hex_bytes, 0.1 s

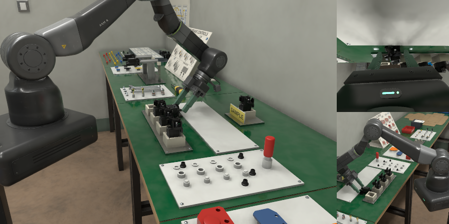R 47 375 1052, -59 76 -27, 42 1 -91, 62. Base. Camera 406, 0 35 94, 100 0 0

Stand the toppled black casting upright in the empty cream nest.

8057FE8428008008006FB800800800
